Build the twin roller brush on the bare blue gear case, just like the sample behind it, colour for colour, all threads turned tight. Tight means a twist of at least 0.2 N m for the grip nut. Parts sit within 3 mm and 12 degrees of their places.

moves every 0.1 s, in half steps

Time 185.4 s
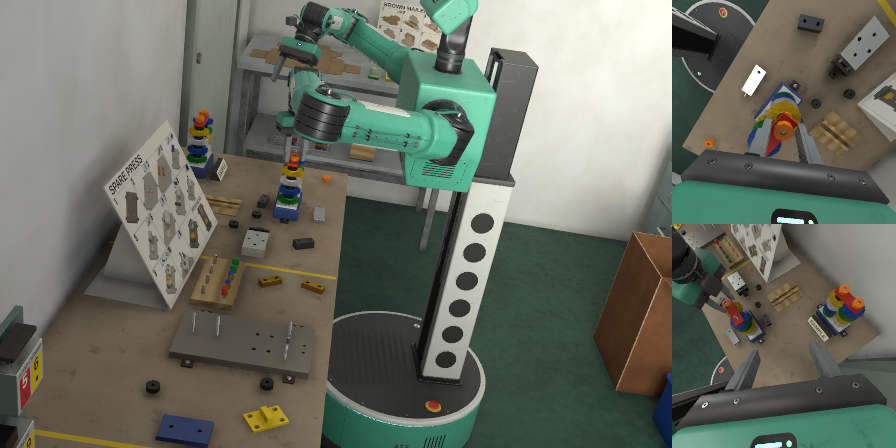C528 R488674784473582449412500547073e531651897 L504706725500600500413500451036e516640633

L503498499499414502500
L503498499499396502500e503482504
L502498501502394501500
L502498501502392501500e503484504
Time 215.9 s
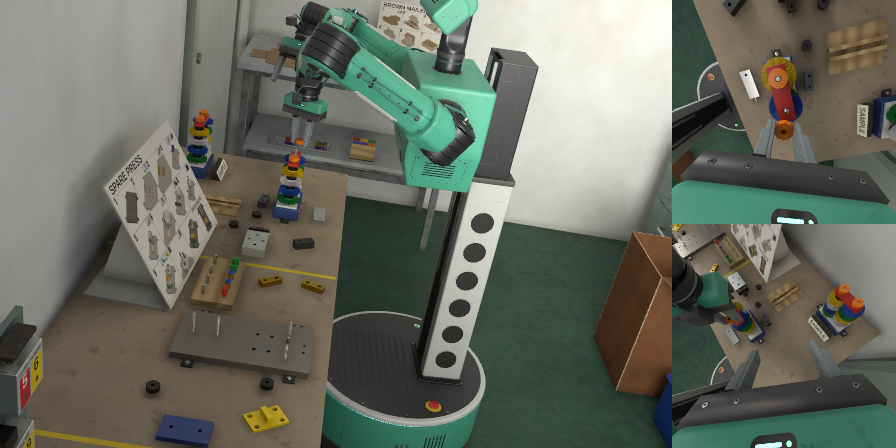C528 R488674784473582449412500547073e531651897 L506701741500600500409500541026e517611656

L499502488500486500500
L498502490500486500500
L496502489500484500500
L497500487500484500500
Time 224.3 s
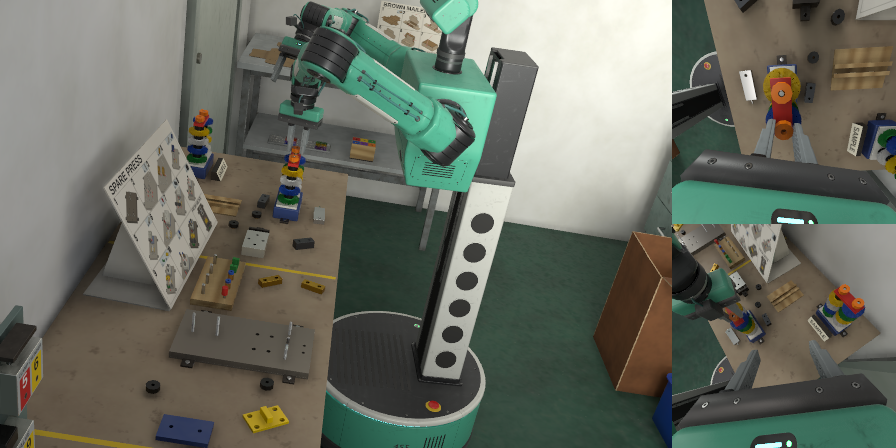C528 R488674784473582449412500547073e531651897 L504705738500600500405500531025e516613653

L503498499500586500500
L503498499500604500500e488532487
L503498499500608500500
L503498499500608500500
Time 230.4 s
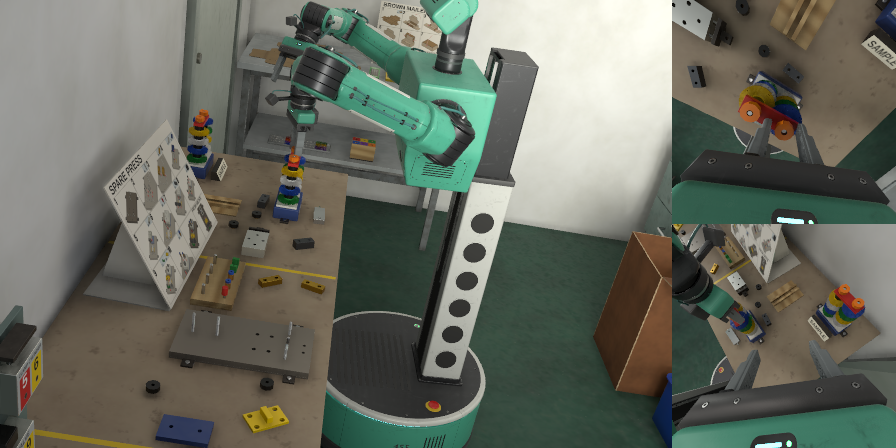C528 R488674784473582449412500547073e531651897 L504706738500600500459500591036e513622650

L504498497500392500500
L503498499500392500500
L503498499500400500500
L503498499500438500500
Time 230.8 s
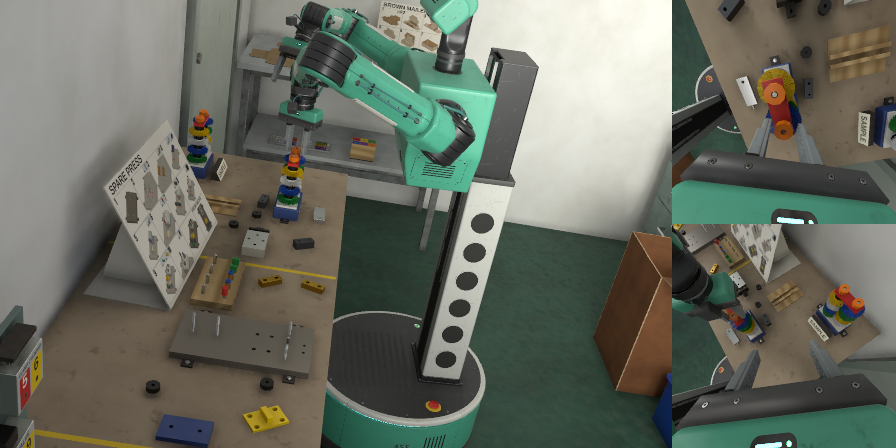C528 R488674784473582449412500547073e531651897 L504706738500600500406500534036e516615653

L504498497500480500500
hold
hold
L501498498500500500464
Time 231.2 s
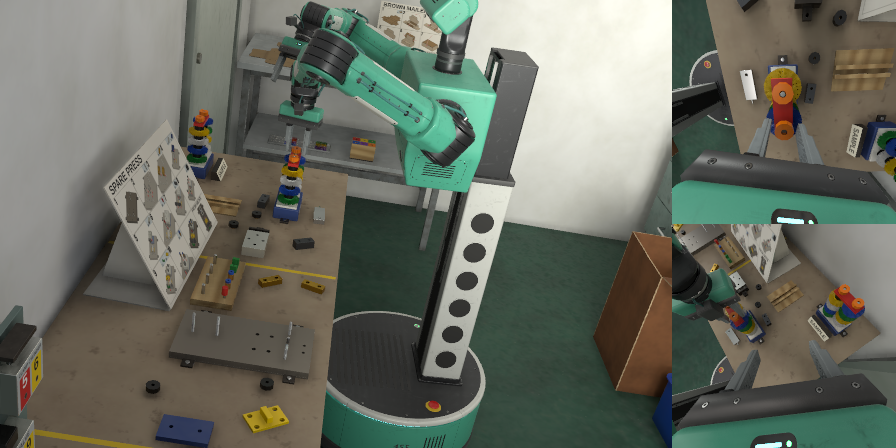C528 R488674784473582449412500547073e531651897 L504705738500600500403500525036e516614653

hold
L503500499
hold
L503500499500508500500
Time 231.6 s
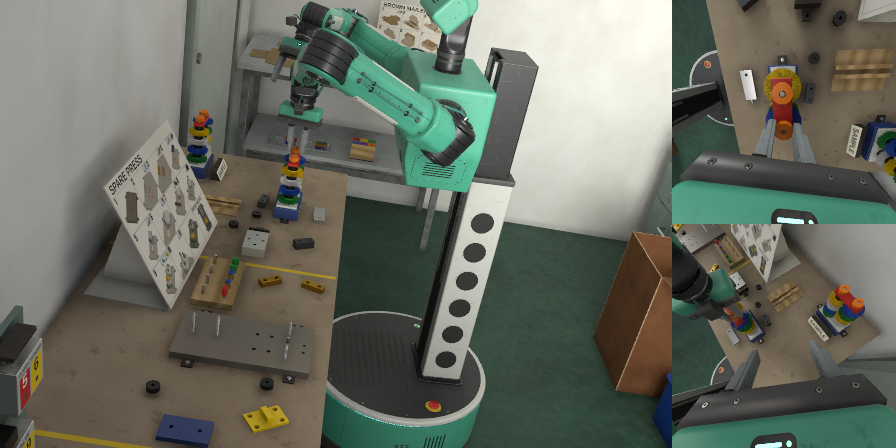C528 R488674784473582449412500547073e531651897 L504705738500600500403500525024e516614653

L503500499500546500500
L503500499500586500500
L503500499500604500500e488530487
L503500499500608500500
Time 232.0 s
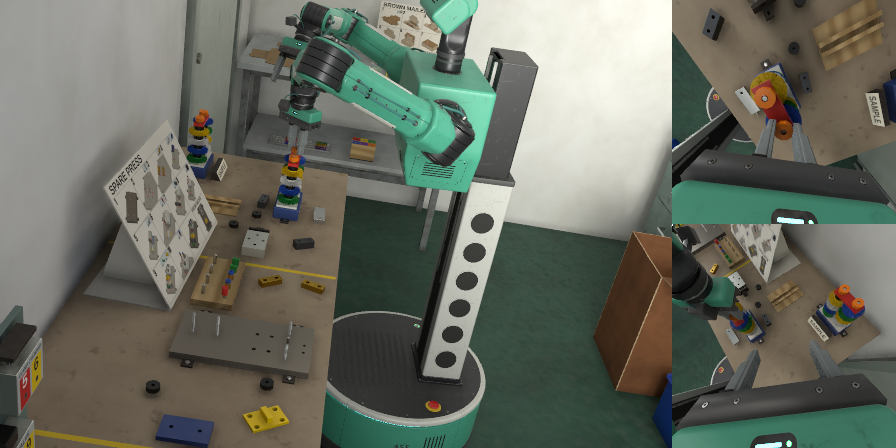C528 R488674784473582449412500547073e531651897 L504705738500600500430500571024e514618651

L503500499500608500500
L503500499500608500500
L503500499500608500500e490526493
L503500499500608500500
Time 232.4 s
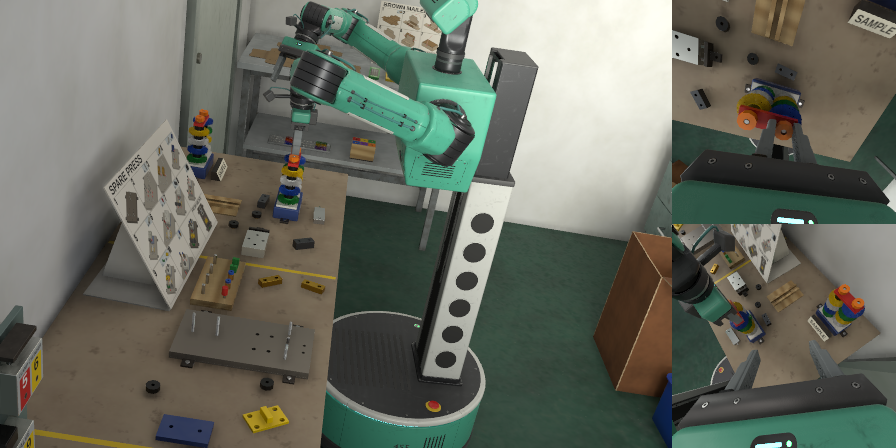C528 R488674784473582449412500547073e531651897 L504705738500600500504500600024e512625649

L504500497500608500500
L504500497500608500500
L504500497500608500500e494524495
L504500497500608500500
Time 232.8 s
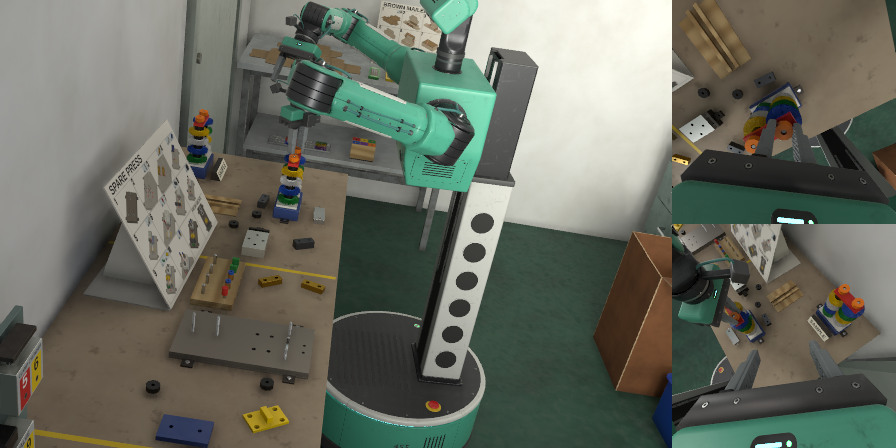C528 R488674784473582449412500547073e531651897 L504705739500600500576500565024e511630648

L504500497500608500500
L504500497500608500500e495520497
L504500497500608500500
L503500495500608500500
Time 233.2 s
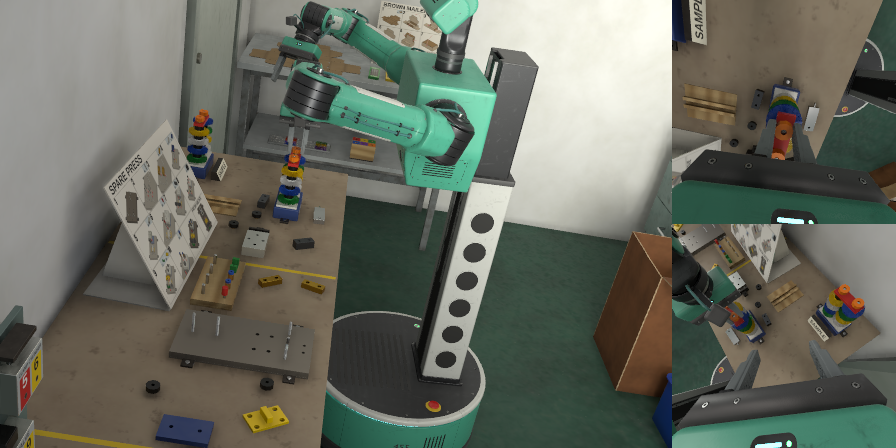C528 R488674784473582449412500547073e531651897 L504706739500600500599500489024e509635647

L503500495500608500500
L503500495500608500500e496520498
L502500496500608500500
L502500496500608500500
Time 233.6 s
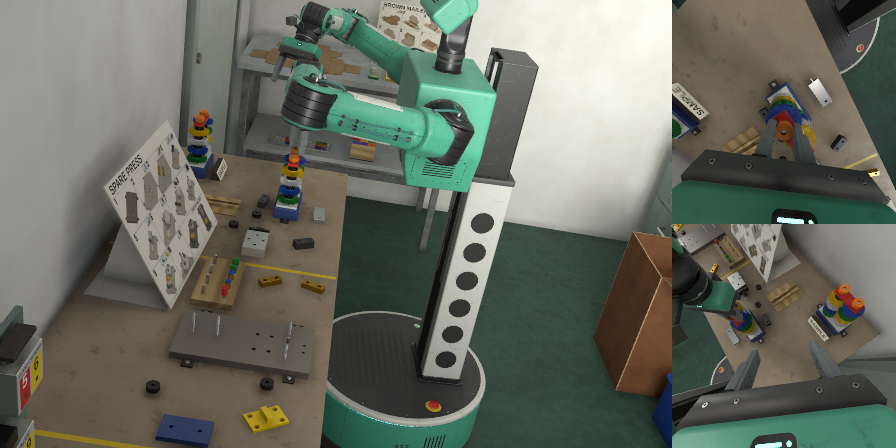C528 R488674784473582449412500547073e531651897 L505706739500600500560500420024e509639646

L502500496500608500500e496518498
L502500496500608500500
L502500496500608500500
L500500496500608500500e498516499
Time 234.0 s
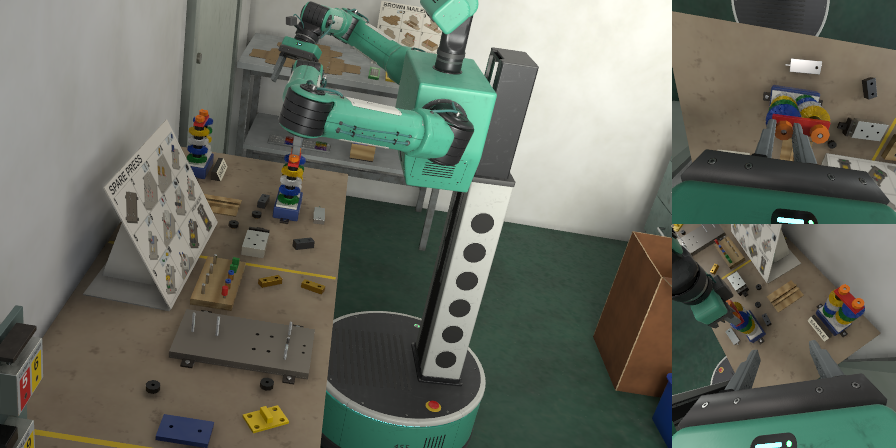C528 R488674784473582449412500547073e531651897 L505706738500600500482500402024e508644645

L502500496500608500500
L501500498499606502500
L501500498500608500500e496516503
L501500498500600500500
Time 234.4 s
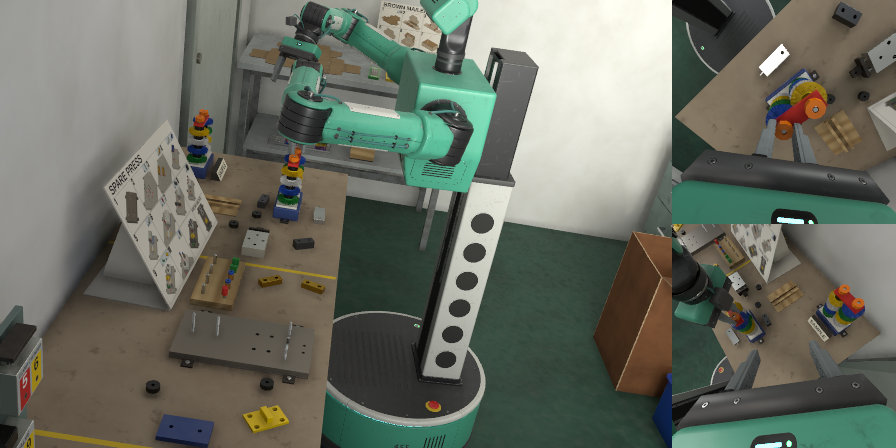C528 R488674784473582449412500547073e531651897 L504706738500600500416500445024e507647645

L501500498500564500500
hold
hold
hold
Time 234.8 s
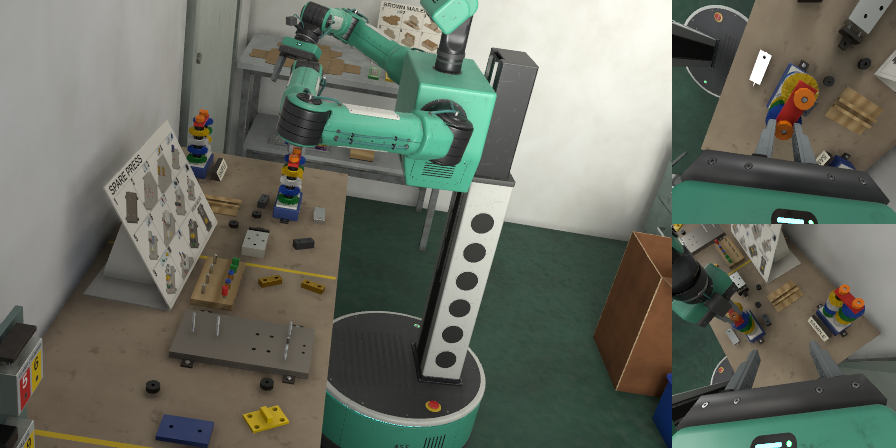C528 R488674784473582449412500547073e531651897 L504706738500600500404500471024e507648645

L503500499500500500512
hold
hold
hold
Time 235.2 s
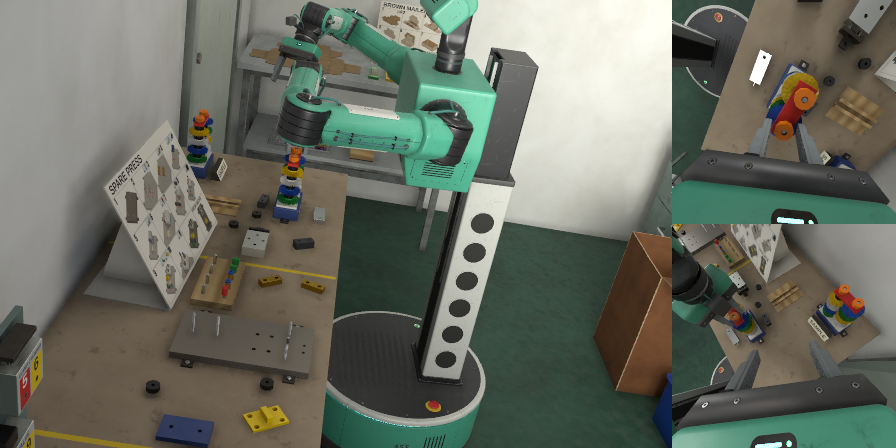C528 R488674784473582449412500547073e531651897 L504706738500600500404500471036e507648645

L503498499499476502500
L503498499499432502500e501486503
L503500499500402500500
L503498499502394501500
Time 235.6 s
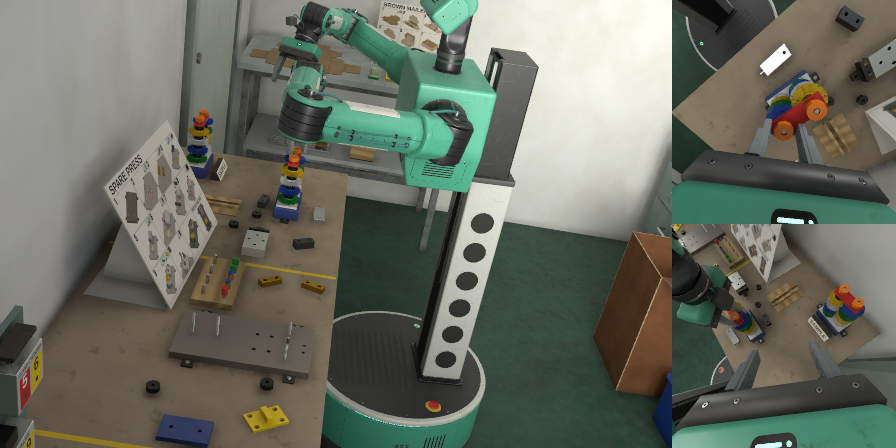C528 R488674784473582449412500547073e531651897 L505706738500600500433500426036e507646645

L503498499502392501500e504486497
L503498499500392500500
L502498501500392500500
L502498501502392501500e503484504
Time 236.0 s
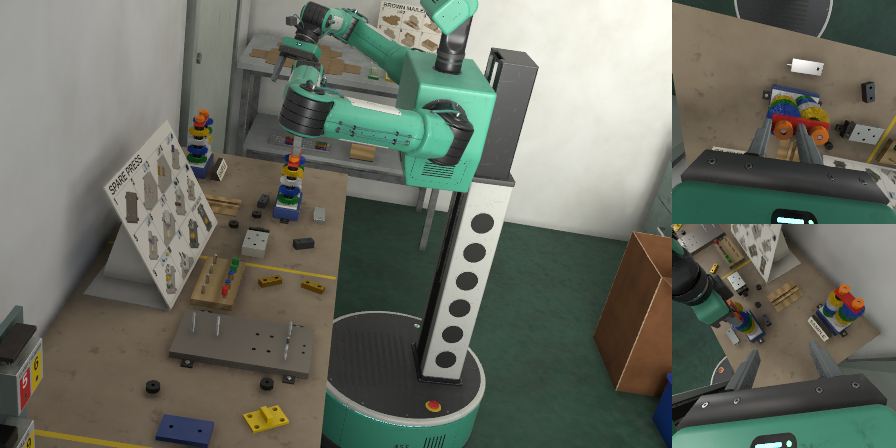C528 R488674784473582449412500547073e531651897 L504706738500600500508500400036e508643646

L502498501502390501500
L501498498500392500500
L501498498500392500500e503484504
L501500498502392501500
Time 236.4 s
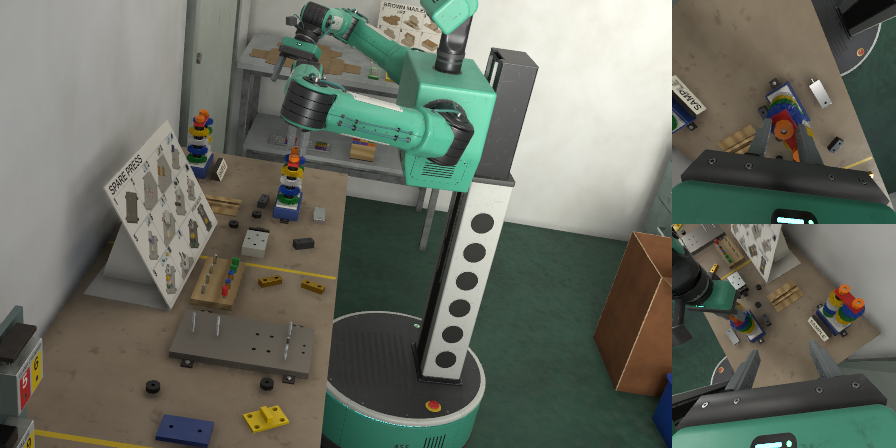C528 R488674784473582449412500547073e531651897 L504706738500600500579500438036e509639646

L502500501502392501500e504482502
L502498501500392500500
L501498498500394500500
L501498498502392501500e506482501
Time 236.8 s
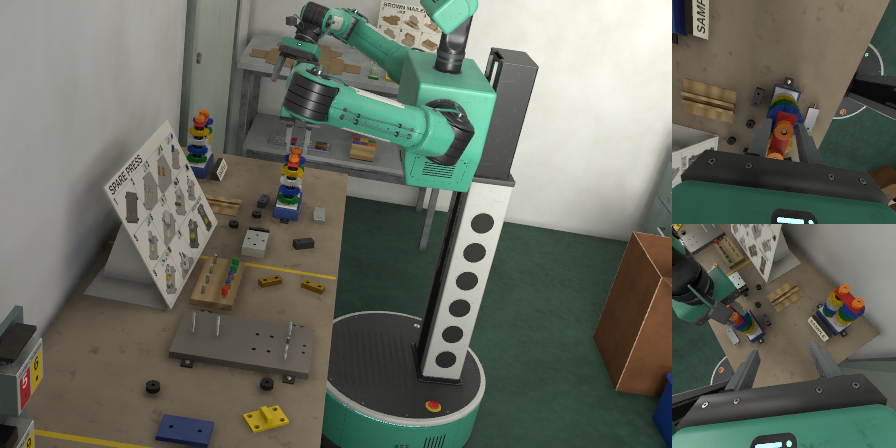C528 R488674784473582449412500547073e531651897 L504706738500600500599500515036e509635647

L502498496502392501500
L502498496500392500500e506476505
L501498498500392500500
L501498498500392500500
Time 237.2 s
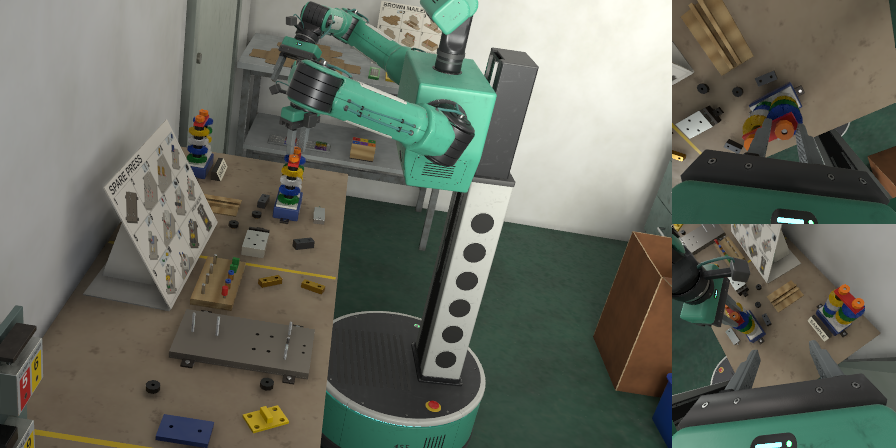C528 R488674784473582449412500547073e531651897 L504706738500600500557500582036e511630648

L501498498500392500500e505476507
L502498496500392500500
L503498499500392500500
L503500499500392500500e508472511
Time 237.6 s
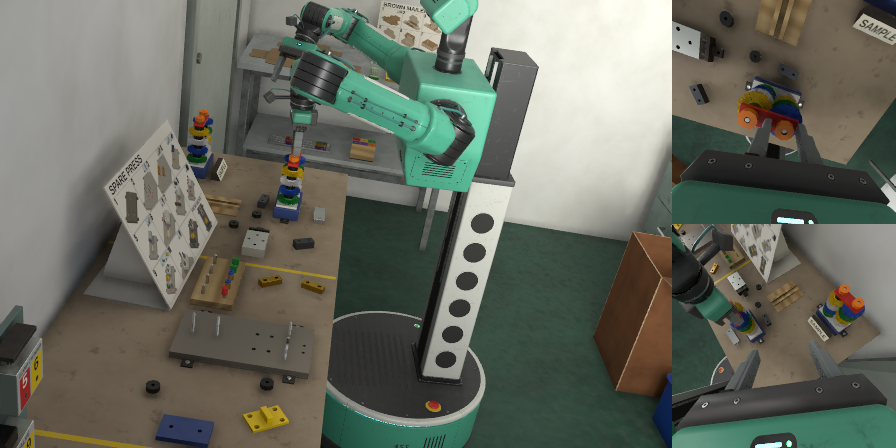C528 R488674784473582449412500547073e531651897 L504706738500600500478500598036e512625649

L503498499500392500500
L504498497500392500500
L504498497500394500500
L504498497499392502500
